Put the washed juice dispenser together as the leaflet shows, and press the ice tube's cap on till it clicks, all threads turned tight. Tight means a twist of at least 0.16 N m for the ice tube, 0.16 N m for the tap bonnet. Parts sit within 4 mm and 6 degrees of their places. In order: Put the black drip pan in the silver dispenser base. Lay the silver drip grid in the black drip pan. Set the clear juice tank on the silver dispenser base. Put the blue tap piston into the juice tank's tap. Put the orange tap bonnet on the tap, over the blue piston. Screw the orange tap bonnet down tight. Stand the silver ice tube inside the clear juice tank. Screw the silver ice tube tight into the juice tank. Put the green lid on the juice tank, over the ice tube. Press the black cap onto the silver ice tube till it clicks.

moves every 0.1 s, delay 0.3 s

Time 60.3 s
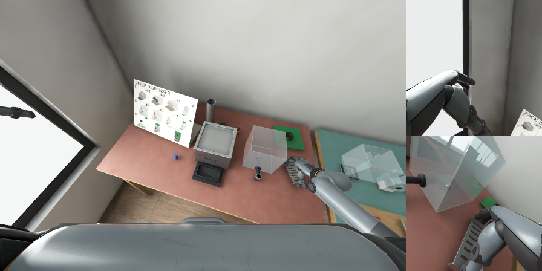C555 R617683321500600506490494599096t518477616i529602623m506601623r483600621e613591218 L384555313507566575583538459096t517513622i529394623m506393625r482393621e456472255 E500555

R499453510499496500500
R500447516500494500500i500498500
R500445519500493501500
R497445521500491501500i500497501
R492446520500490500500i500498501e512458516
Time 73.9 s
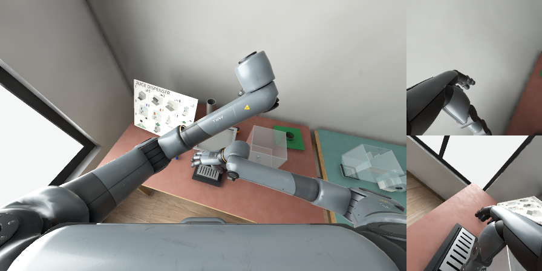C555 R502663318494600502404493526096t517477617i530617618m506617619r481617615e603600264 L543583369492588548437533429096t517513622i529394623m506393625r482393621e461593297 E500555

L509514487497524509500e491490509
L508513487497522507500e491490508
L506512487497520506500e492491507
L505511487497519505500e493492506
L503510488497518504500e493492506
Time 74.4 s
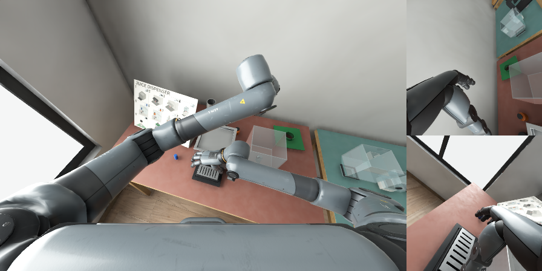C555 R502663318494600502404493526096t517477617i530617618m506617619r481617615e603600264 L552595360494590542407511465096t517513622i529394623m506393625r482393621e456588302 E500555

L503509489498516503500e493493505
L502508489498514502500e494493504
L501507490498513501500e494494504
L501506491498511501500e495495503
L500505492498509501500e496495503
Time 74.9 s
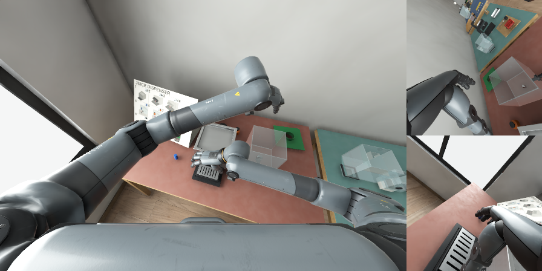C555 R502663318494600502404493526096t517477617i530617618m506617619r481617615e603600264 L555601353500592539400501499096t517513622i529394623m506393625r482393621e452583305 E500555

L501504493498508500500e497495503
L500503494499507500500e497497502
L500502495499506500500e498498501
L500502496499504500500e498498501
L500501498499502500500
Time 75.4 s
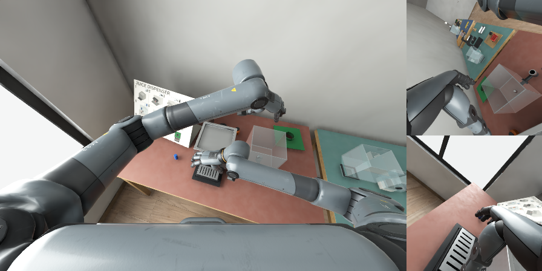C555 R502663318494600502404493526096t517477617i530617618m506617619r481617615e603600264 L556604348507593535402500520096t517513622i529394623m506393625r482393621e450580307 E500555

L500500499500502500500
L500500500500501500500
hold
hold
hold
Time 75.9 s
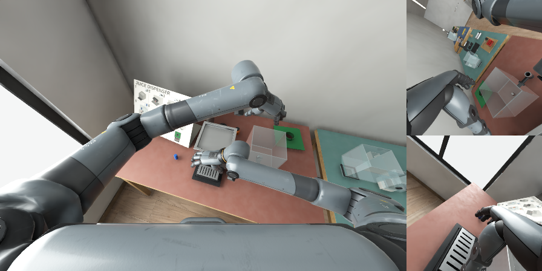C555 R502663318494600502404493526096t517477617i530617618m506617619r481617615e603600264 L556605346509594534404500527096t517513622i529394623m506393625r482393621e449579308 E500555

R500498500 L500497499
R500491500e500492500 L500491499e500491500
R500483500e500483500 L500483500e500483500
R500478499e500479500 L500477500e500478500
R500475499e501478501 L500475499e500478501
R499477500e500479501 L500478499e500479501
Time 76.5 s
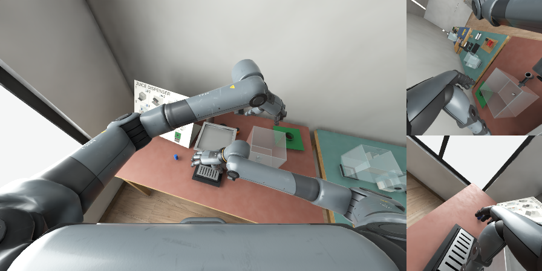C555 R502662318494600502404493527096t517477617i530617618m506617619r481617615e603601264 L556605346509594533404500527096t517513622i529394623m506393625r482393621e449580308 E500555

R500480500e499480500 L500481500e500480500
R500480500e500480500 L499480501e500479500
R500481500e500480500 L500480500e500480500
R500482500e499481500 L500481500e500481500
R500484500e499481500 L500484500e500482499
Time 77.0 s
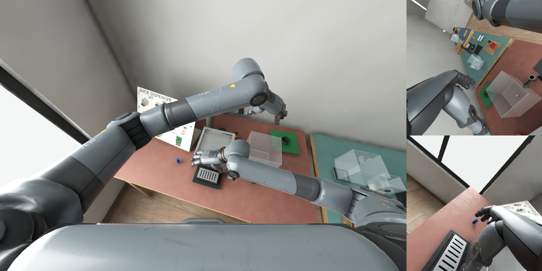C555 R502661318494600502404493526096t517477617i530617618m506617619r481617615e603600265 L556604346509594533404500527096t517513622i529394623m506393625r482393621e449579308 E500555

R500490500e498486500 L500491500e499487499
hold
hold
R500500500
hold
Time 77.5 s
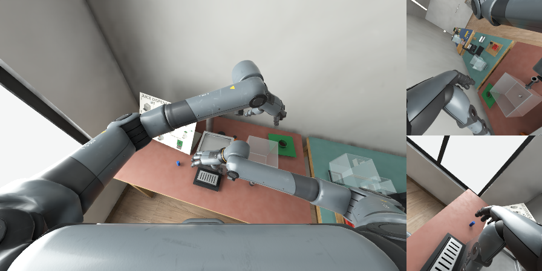C555 R502662318494600502404493526096t517477617i530617618m506617619r481617615e603600265 L556605346509594533404500527096t517513622i529394623m506393625r482393621e449579308 E500555

hold
B500500495
B500500481
B500500461
R502500500 L502500499 B500500445
L504500498 B500500438
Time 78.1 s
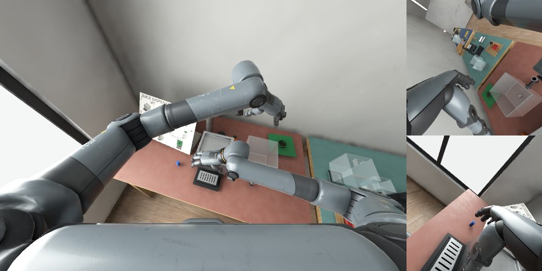C555 R502663318494600502404493526096t517477617i530617618m506617619r481617615e603600264 L556605346509594533404500527096t517513622i529394623m506393625r482393621e449579308 E500555

B500500438
B500500444
B500500456
B500500474
L497499501 B500500491
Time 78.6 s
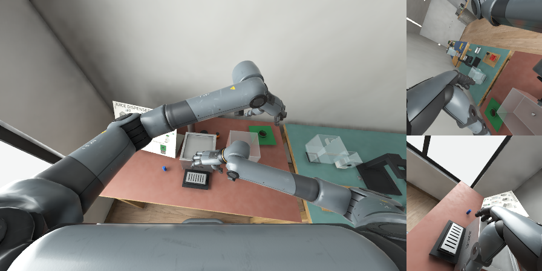C555 R502663318494600502404493526096t517477617i530617618m506617619r481617615e603600262 L556606346509594533404500527096t517513622i529394623m506393625r482393621e451579309 E500555

R498500500
hold
hold
hold
hold
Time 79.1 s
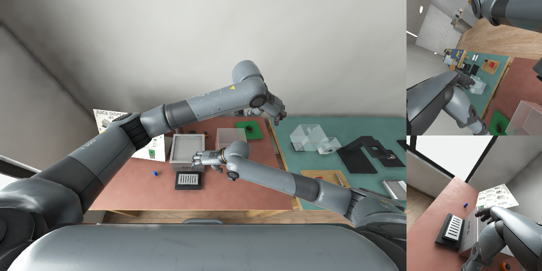C555 R502663318494600502404493526096t517477617i530617618m506617619r481617615e602600264 L556605346509594533404500527096t517513622i529394623m506393625r482393621e449579308 E500555

B502500500
B512500500
B526500500
B534500499
B532500499
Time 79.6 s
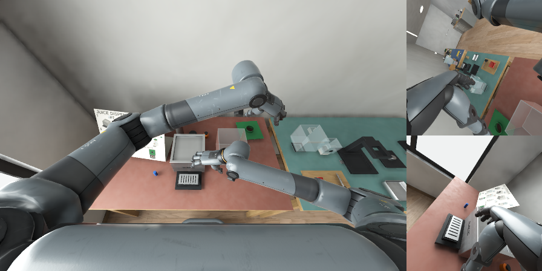C555 R502663318494600502404493526096t517477617i530617618m506617619r481617615e602600265 L556605346509594533404500527096t517513622i529394623m506393625r482393621e449579308 E500555

B520500500
hold
hold
hold
hold
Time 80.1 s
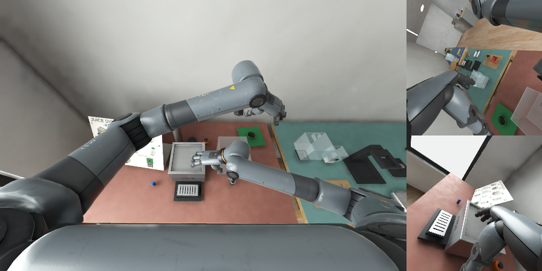C556 R502663316494600501404494527096t517477617i530617618m506617619r481617615e603600260 L556606345509594532404500527096t517513622i529394623m506393625r482393621e449579304 E500555

hold
hold
hold
hold
hold
